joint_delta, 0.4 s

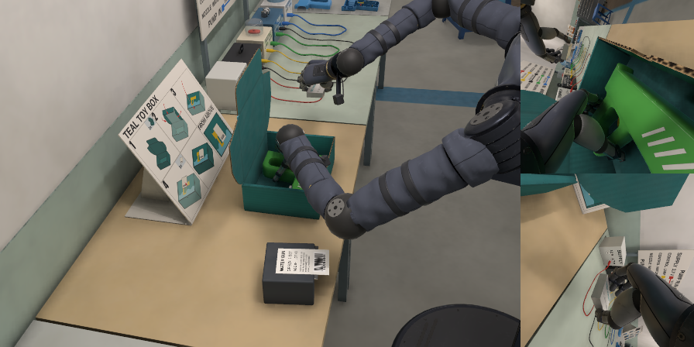R joints 91 37 -112 95 31 -72 49, 655 -263 137, 20 -64 -74, 96 26 3, 44, tips 15 18 124, 21 78 125, 4 75 125, -12 70 122, -28 73 109. L joints 49 20 -58 76 60 -48 -51, 633 13 30, 43 0 -90, -12 99 -5, 87, tips 15 6 125, 21 -100 126, 4 -92 126, -13 -93 122, -28 -93 108. Torso joints 701. Base. Camera 0 1152 966, 43 -68 -59, -87 -49 -6

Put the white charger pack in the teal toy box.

R500500500500500500500485t501510498i499492499m500497499l500501500 L499498499497500501499494t500502500i500498500m500496500r500496500l500497499 B500500500
